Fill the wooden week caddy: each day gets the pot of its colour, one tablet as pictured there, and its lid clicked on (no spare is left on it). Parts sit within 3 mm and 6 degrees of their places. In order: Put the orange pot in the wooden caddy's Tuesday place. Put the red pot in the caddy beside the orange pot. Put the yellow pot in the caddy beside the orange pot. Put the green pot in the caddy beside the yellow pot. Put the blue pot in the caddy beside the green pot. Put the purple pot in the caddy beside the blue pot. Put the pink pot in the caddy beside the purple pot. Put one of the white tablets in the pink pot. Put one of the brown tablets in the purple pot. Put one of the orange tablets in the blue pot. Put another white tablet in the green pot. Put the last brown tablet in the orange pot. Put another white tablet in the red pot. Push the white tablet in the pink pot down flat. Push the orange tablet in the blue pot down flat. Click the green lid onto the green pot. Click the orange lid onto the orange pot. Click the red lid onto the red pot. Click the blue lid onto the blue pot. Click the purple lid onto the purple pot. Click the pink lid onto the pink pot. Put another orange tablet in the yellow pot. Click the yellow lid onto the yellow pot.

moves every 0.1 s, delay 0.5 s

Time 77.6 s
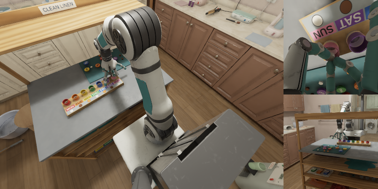C558 R447653386500600500422500563011t500485633i599468640m508511633r492511633l400467639e499539315

R501500500t500496500i505498497m503504500r497504500l495498497
Rt500493500i508497494m504506500r496506500l493498494
R501497500t500492500i508497493m506508500r495508500l493498494
R502494502500499500500t500495500i506498495m504506500l496499496
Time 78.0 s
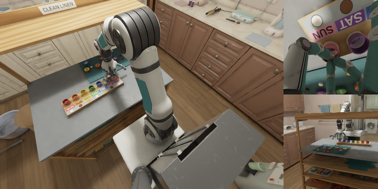C558 R447655386500600500422500563012t500484633i601467639m508511633r492511633l398467638e498540316

R504492510500497500500i505499495l495498495
R506493520500494500500l494498495
R507496531499490500500
R508499539499487500500i504499496
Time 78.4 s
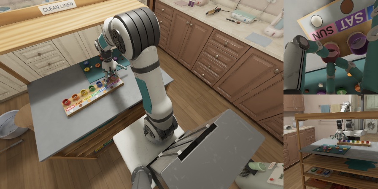C558 R447655386500600500422500563026t500478633i607465634m512516633r488517633l393465635e498540316

R510502546500486500500i504498496l496499496
R511504550500485500500
R510507553500484501500
R510510554500483501500i504499496l497499497
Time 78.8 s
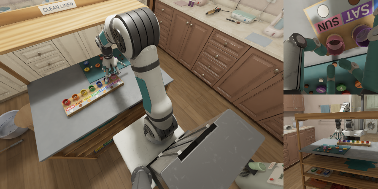C558 R448653392500600500418500557033t500476633i609465633m514520633r486520633l391465633e498540318

R509512552501483500500
R509513550501484500500
R507513546501486501500
R506513541502488501500l498499498
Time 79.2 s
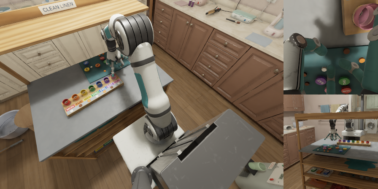C558 R453655415500600498407501536033t500475633i610464632m514520633r486520633l389464631e496551334

R505511533502490500500
R504508524501492500500
R502504513l500500499
R501501504501499500500
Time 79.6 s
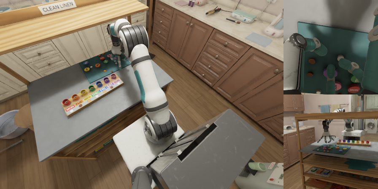C558 R456660437500600498401500513033t500475633i610464632m514520633r486520633l388464630e494566348

hold
hold
Rl498499498
Rl498499498
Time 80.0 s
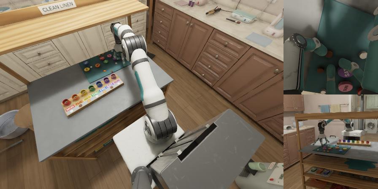C559 R457664448500600499400500501033t500475633i610464632m514520633r486520633l387463629e494578356

R500502499t500504500i503499497m498497500r502496500l496499496
R501506499t500505500m497496500r503495500
R501509499t500505500m497496500
R501508499t500505499m497495499r503495499
R500504499t500505500m497495500r503495500
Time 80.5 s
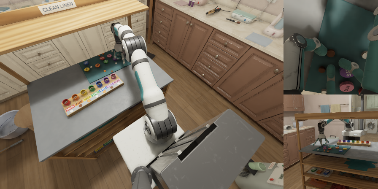C558 R457664448500600500400500501033t500475633i610464632m514520633r486520633l391465633e494578356

R501501499501500501500t500505500m497496500r503495500
R501499499t500505500m497496500r503496500
Rt500500499m497496500r501499499
R500498499t500501499m499499499r501499498
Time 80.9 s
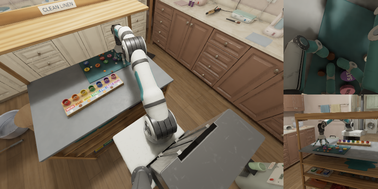C558 R457668448500600500400500501021t500481633i610464631m511516633r489515633l391465633e494579356

R500495499t500503498i500500499m499498498r502498498l498499498
R499491494500498500500i498501502m500499498l501500501
R496488485500496500500t500503499i498501502
R492486474500493500500i499500501l501500501
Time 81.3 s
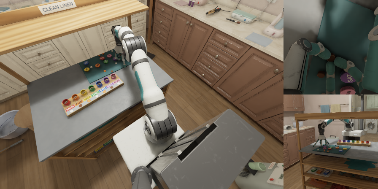C558 R457668448499600501400499501012t500486633i610464631m508511633r491511634l391465633e494578356

R489485465500490500500
R487484458500487500500t500502498m499499499r501497498
R486485453500486500500
R484485449500484500500
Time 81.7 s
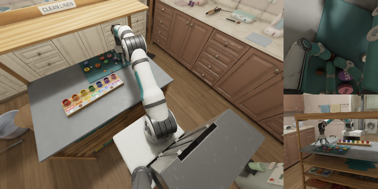C559 R456665445499600500400499498012t500486633i608465634m509511633r492511633l392465634e494574353

R484486447499483500500
R484487447499483500500i499501501l501501501
R484488447499483500500i498501501l502501501
R484490447500483500500t500503498i498501502l502501502
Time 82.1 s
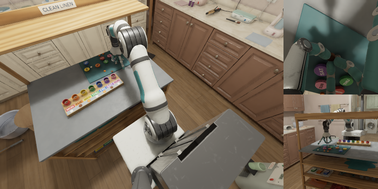C558 R451659428499600501402500481012t500486633i607465634m509511633r492511633l392465634e493560342

R485492448500484500500i498500501l502500501
R487494451499485500500i496501503r502497497l504501503
R489496455499487500500
R491500463499489500500
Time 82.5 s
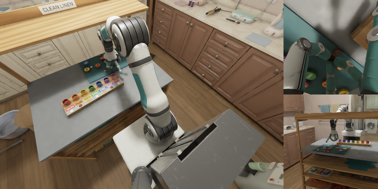C558 R444655409499600501408500460012t500486633i607465635m508511633r492511633l393465635e493550331

R494503471500491500500
R497504481500494500500
hold
R501500498499500500500
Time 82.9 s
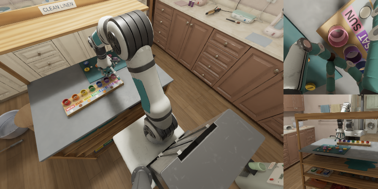C558 R437652385500600501421500438012t500486633i603467638m509511633r492511633l397467638e495541316

hold
hold
R502502501t500501499m499500500r501498499
R502505501t500500499m500499500r500499500
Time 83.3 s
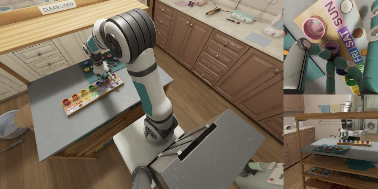C558 R435653377500600501428501431012t500486633i602467639m509511633r492511633l398467639e495539312

R502505501t500499500m501500500r500501500
R501503500t500499500m501501500r499501500
Rt500498500m501502500r499502500
R501499500t500495500i505498496m503504500r497504500l495498496
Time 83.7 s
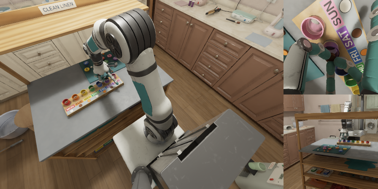C558 R435654377500600500427500431012t500486633i602467639m508511633r492511633l398467639e495539312

R502496500t500493500i508497493m504507500r495506500l492497493
R501493501500499500500t500492500i509497493m505507500r495507500l491497493
R499493507500495500500t500495500i507498494m503505500l493498494
R496494514500491500500
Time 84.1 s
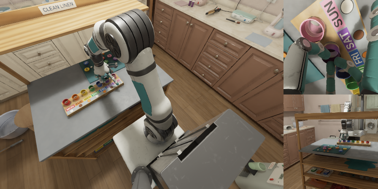C558 R435656377500600500427500431014t500485633i602467639m509512633r491512633l398467639e494540313

R493497521500487500500
R491500526501484500500i501500499l499500499
R490504530501482500500i501500499l499500499
R490507532501481500500
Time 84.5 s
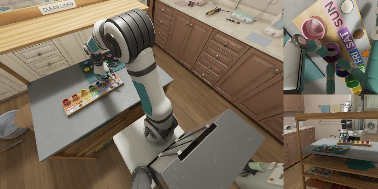C558 R435654378500600500429500429031t500476633i610464631m514519632r486519633l390464631e494540313

R490511532501481500500
R490513532501482500500
R490515530501482500500
R492515527501483500500
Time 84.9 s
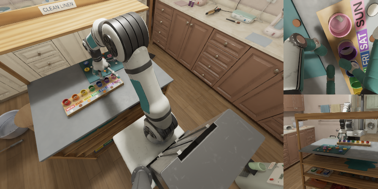C558 R431654389500600501447501415033t500476633i612464630m514520633r486520633l388464630e490544320

R494513521502485500500
R496510516502489500500
R498505509501494501500
hold
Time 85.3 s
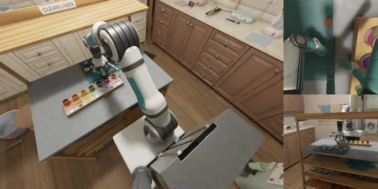C558 R426660402501600501472501404033t500476633i613464629m514520633r486520633l387463629e484554330

hold
R501498499500500500500
hold
hold
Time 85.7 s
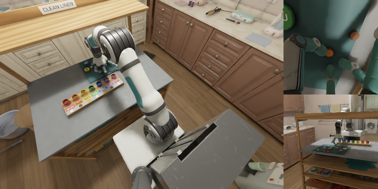C558 R424664410500600503489503401033t500476633i613464629m514520633r486520633l387463629e481560335

R501504500t500502500m499499500r501499500
R501509499t500505500m497496500r503496500
R501510499501500500500t500505500
R501507500t500505500m497496500r503496500
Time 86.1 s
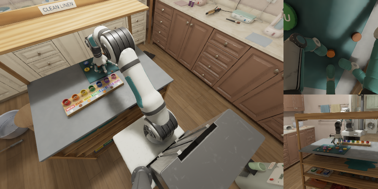C558 R424664410500600503489503401033t500476633i613464629m514520633r486520633l387463629e481560335

Rt500504500m497496500r503496500
Rt500505500m497496500r503496500
Rt500505500m497496500r503496500
Rt500505500m497496500r503496500
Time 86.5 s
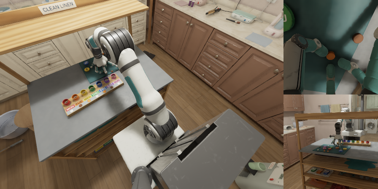C558 R424667410500600503489503401025t500480633i613464629m512517633r488517633l387463629e481561335

R501496499t500501500m499498500r503495500
R501492497t500502498i499500501m499498498r501498498l501500501
R501483488500504499500t500503497i495502505m499498497r501498497l505502505
R501473477499509499500i494502505r501500497l506502505
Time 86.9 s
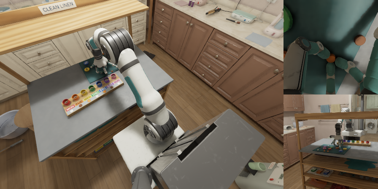C558 R424668410500600504489504401015t500485633i613464629m509513633r491513633l387463629e481561335

R501468465499513499500t500504497i494502505m498497498r502498498l506502505
R502469457499516498500t500504498i495501504l505502504
R501476452500518499500i494502505l506502505
R501483451500519500500
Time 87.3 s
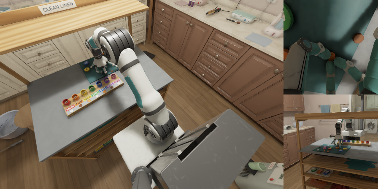C558 R424665407501600503487504401012t500486633i612464630m509512633r492511633l388464630e481559333

R502492452499518501500i497501502l504501503
R502499455499517502500i500500499l501500500
R502505462499515502500t500504497i501500499
R502506471499511502500i498501501l501500500
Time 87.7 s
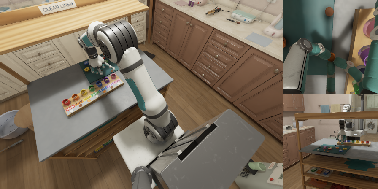C558 R423653391503600503465504406012t500486633i605466636m509512633r492511633l395466636e486548322

R501504484499506501500i496501503l503501502
hold
hold
hold
